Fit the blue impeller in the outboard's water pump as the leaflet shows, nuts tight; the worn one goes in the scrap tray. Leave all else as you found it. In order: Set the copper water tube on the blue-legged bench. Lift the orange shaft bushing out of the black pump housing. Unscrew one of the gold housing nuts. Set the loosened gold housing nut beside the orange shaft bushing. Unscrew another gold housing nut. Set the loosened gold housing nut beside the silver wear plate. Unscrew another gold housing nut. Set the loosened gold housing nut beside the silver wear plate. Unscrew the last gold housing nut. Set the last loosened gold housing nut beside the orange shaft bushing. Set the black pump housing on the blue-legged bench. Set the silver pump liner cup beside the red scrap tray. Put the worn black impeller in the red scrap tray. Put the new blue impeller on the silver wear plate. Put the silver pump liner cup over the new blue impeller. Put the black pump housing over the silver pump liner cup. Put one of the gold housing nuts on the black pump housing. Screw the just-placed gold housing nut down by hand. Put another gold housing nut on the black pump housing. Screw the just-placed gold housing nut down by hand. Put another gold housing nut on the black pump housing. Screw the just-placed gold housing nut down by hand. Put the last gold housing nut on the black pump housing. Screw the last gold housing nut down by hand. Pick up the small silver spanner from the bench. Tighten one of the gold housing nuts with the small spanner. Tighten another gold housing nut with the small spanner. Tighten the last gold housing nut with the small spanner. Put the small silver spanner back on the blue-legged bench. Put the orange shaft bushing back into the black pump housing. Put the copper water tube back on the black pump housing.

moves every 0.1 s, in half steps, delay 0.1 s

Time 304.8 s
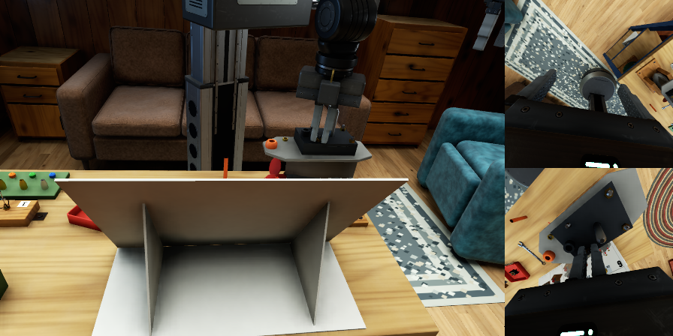C533 R538574393500600500590500457010e484476390 L640535451500600500421500439110e626455511

R500502500500626500500
R500502500500626500500
R500502500500626498500
R500502500500628498500e492514495
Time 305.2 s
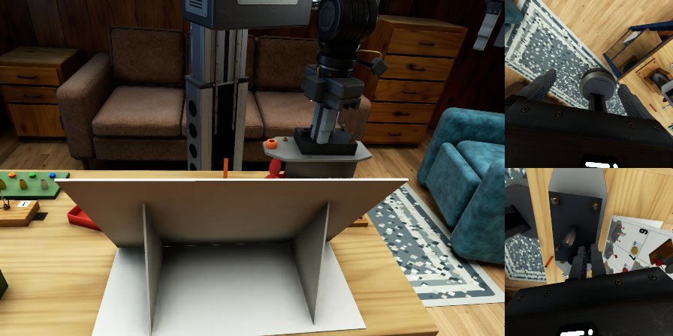C533 R538574393499600500525500403010e482481388 L640535451500600500421500439110e626455511

R500502500500628500500
R500502500500626500500e500500500
R500502500500626500500e498494500
R500502500500628500500
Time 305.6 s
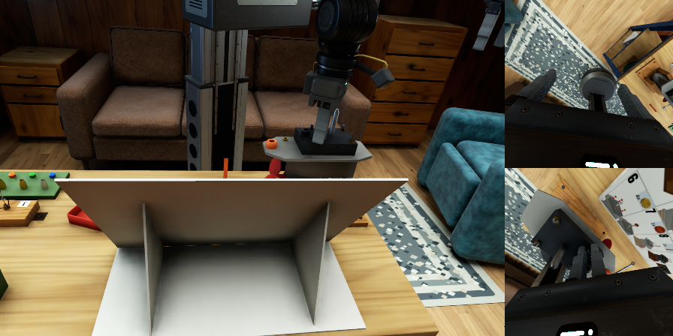C533 R538574393500600500442500419010e482483387 L640535451500600500421500439110e626455511

R500502500500626500500e500492502
R500502500500626500500
R500502500500626500500e504490504
R500502500500628500500e502494502
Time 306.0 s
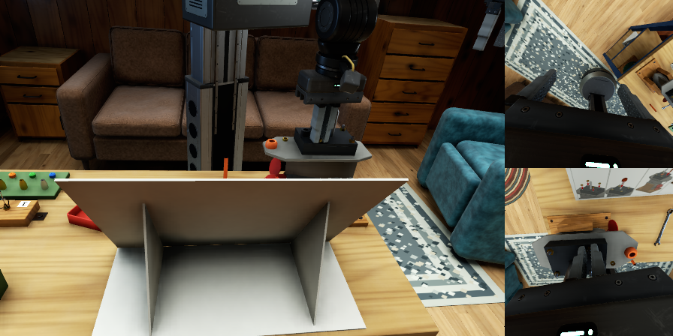C533 R538574393500600500400500492010e482483387 L640535451500600500421500439110e626455511

R500502500500626500500e502494502
R500502500500626500500e502496502
R500502500500628500500
R500502500500626500500e500492502
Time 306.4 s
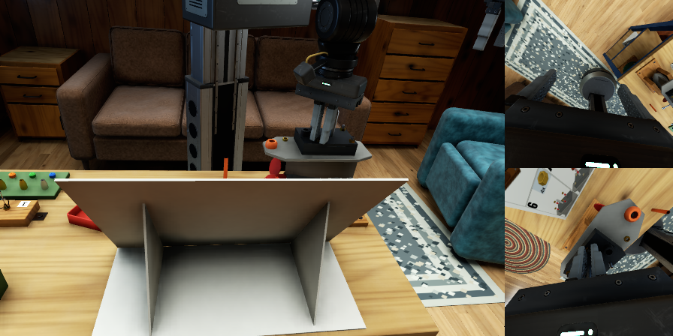C533 R538574393500600500430500571010e482483387 L640535451500600500421500439110e626455511

R500502500500628500500e500490502
R500502500500626500500
R500502500500628500500e498494500
R500502500500626500500
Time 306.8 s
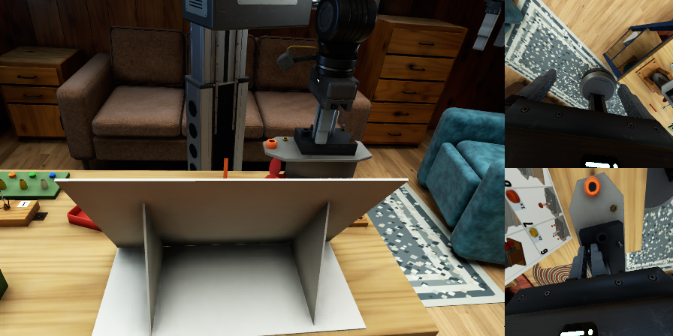C533 R538574393500600500510500599010e482483387 L640535451500600500421500439110e626455511

R500502500500618500510e496500498
R500502500500578500508
hold
hold
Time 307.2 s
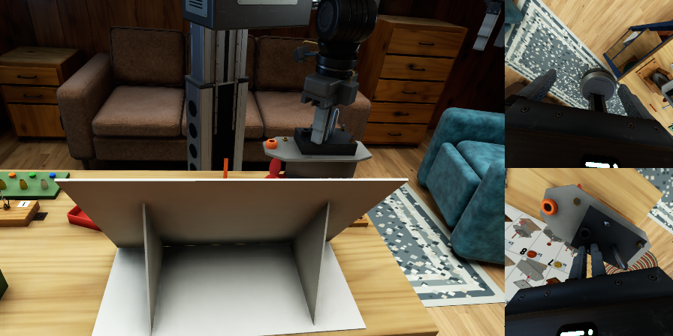C533 R538575393500600500568500573010e482484387 L640535451500600500421500439110e626455511

R500502502500492500500
R500502502500452500500
R500502502500406500500
R500502500500380500500e500470506
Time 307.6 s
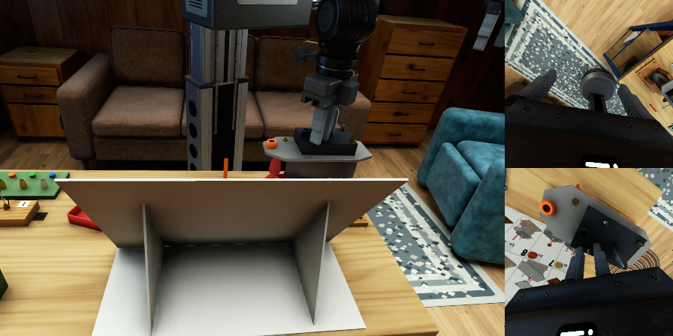C533 R538575393500600500554500584018e482483387 L640535451500600500421500439110e626455511

R500502500500374500500
R500500500500374500500
R500500500500372500500e507472510
R500502500500372500500
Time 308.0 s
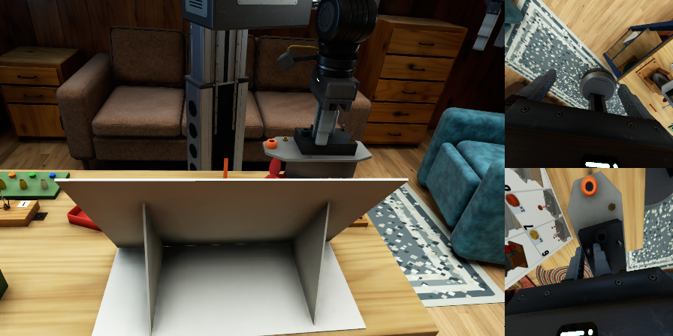C533 R538574393500600500472500596018e483479389 L640535451500600500421500439110e626455511

R500502500500372500500
R498502502500374500500e507470512
R498502500500374500500e505478508
R500502500500372500500
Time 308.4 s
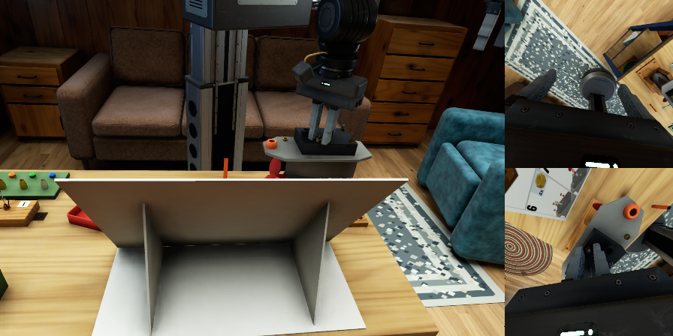C533 R538574393500600500408500540018e485474390 L640535451500600500421500439110e626455511

R500502500500374500500e500492502
R500502500500372500500e498496500
R500502500500372500500
R500502498500374500500e494498498
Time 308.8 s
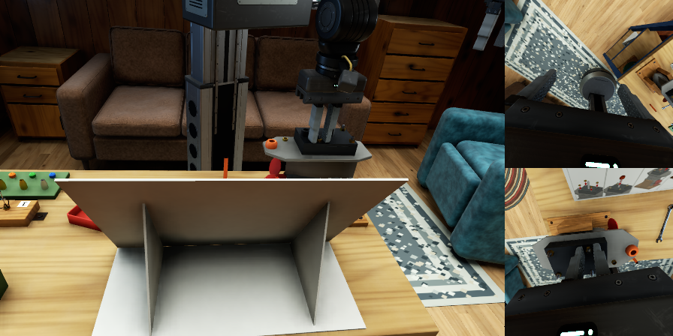C533 R538575393500600500411500455018e485474391 L640535451500600500421500439110e626455511

R500500500500374500500
R500502500500374500500e494498498
R500502500500372500500
R498502500500372500500e496498498
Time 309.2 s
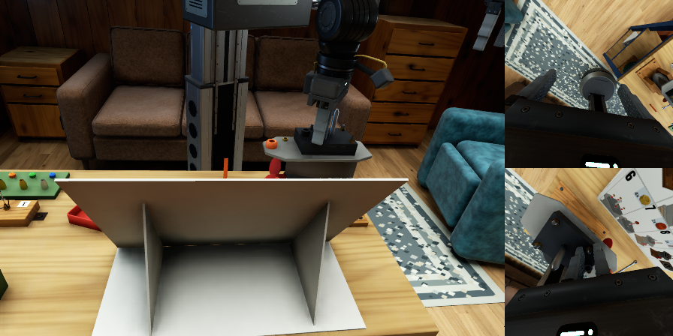C533 R538574393500600500477500403018e485474391 L640535451500600500421500439110e626455511

R500500500500372500500
R500502500500374500500e496496500
R500502500500374500500e496496500
R500502500500374500500e496500498
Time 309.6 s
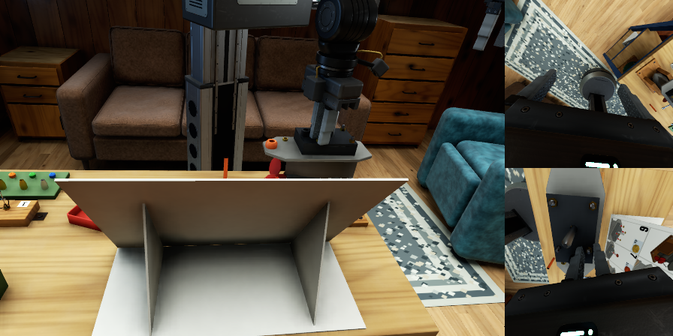C533 R538574393500600499560500420018e485474391 L640535451500600500421500439110e626455511

R500502500500382500483e496498498
R500504500500422500500
R500502500500466500500
hold
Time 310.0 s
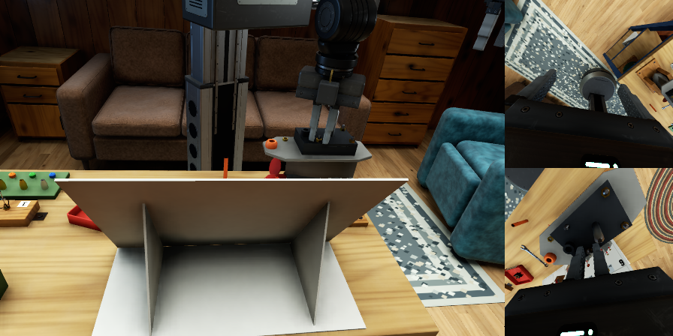C533 R538575393500600500597500474010e485474390 L640535451500600500421500439110e626455511

R500502500500508500500
R500502500500546500500
R500502500500588500500
R500502500500614500500
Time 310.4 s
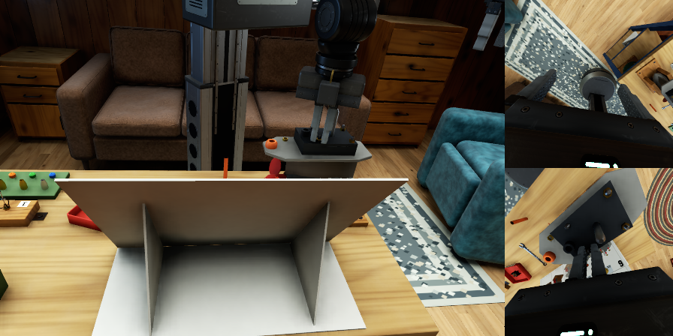C533 R538575393500600500591500457010e484476390 L640535451500600500421500439110e626455511

R500502500500620500500
R500502500500620500500
R500502500500620500500
R500502500500618500500
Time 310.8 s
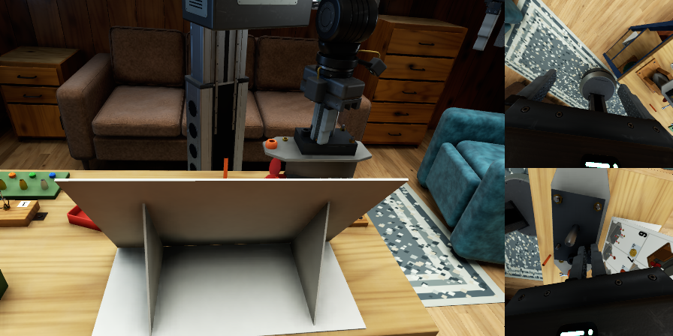C533 R538575393500600500541500409010e483480388 L640535451500600500421500439110e626455511

R500502500500618500500e492510495
R500502500500618498500
R500502500498620500500e496490500
R500502500500620500500
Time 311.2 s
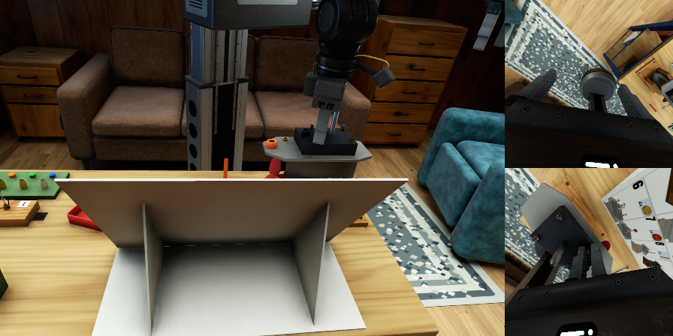C533 R538575393500600500452500412010e482483387 L640535451500600500421500439110e626455511

R500502500500618500500e500490502
R500502500500618500500e500492502
R500502502500618500500
R500502502500618500500e500490502
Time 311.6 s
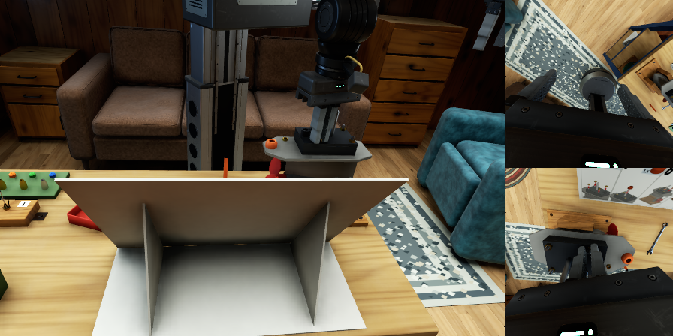C533 R538575393500600500403500475010e482483387 L640535451500600500421500439110e626455511

R500502502500618500500
R500502502500618502500e500496500
R500502502500618500500e502496502
R500502502500620500500
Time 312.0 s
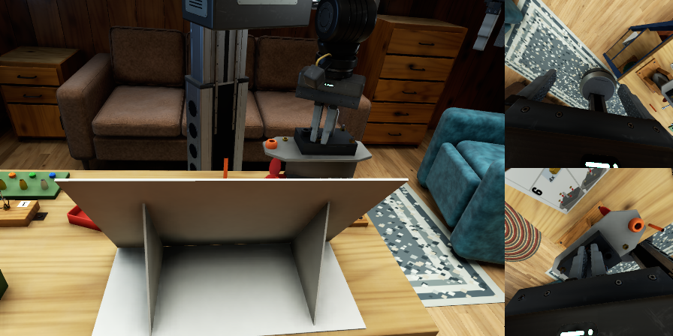C533 R538575393500600500415500553010e482483387 L640535451500600500421500439110e626455511

R500502502500620500500e496490500
R500502500502620500500e500490502
R500502500502620500500
R500502500500620500500e498494500
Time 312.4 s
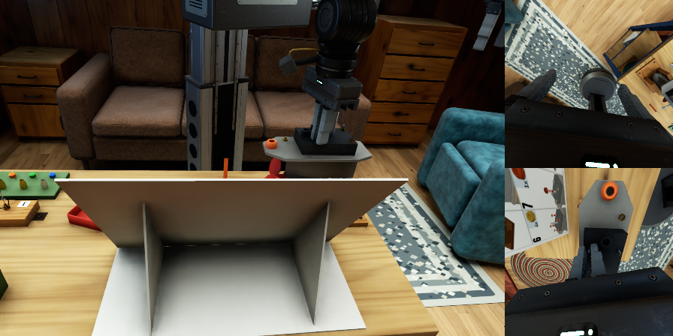C533 R538575393500600500481500598010e482483387 L640535451500600500421500439110e626455511

R500502500500612500500
R500502500500572500500e500492502
R500502500500532500500
hold
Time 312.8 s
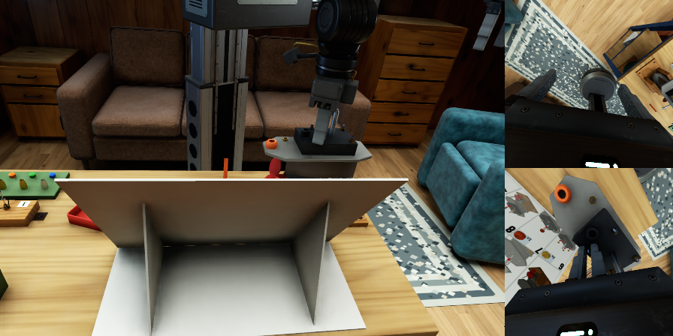C533 R538575393500600500542500591010e482483387 L640535451500600500421500439110e626455511

hold
hold
R500502500500500500510
R500502500500500500508
hold
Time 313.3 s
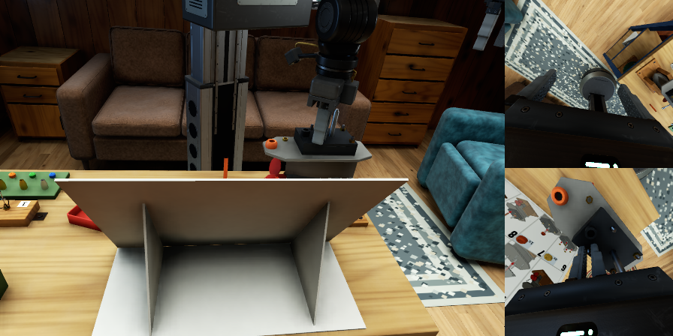C533 R538575393500600500543500590019e482483387 L640535451500600500421500439110e626455511

hold
R500484502500498500500
R498456502500494500500
R494440504500468500500
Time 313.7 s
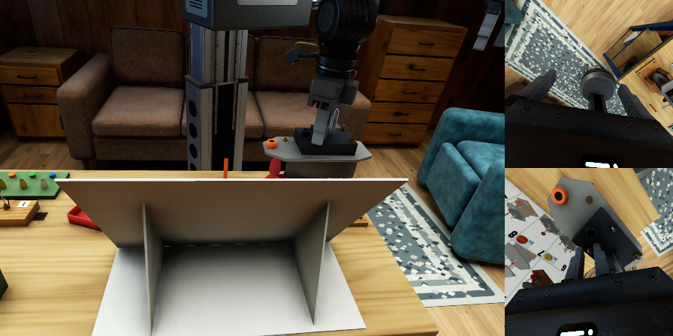C533 R538573393500600500542500591018e481481388 L640535451500600500421500439110e626455511

R489450509500428500500
R485472513500398500500e487456507
R485488513500386500500e488462507
R485498511500384500500e490468507
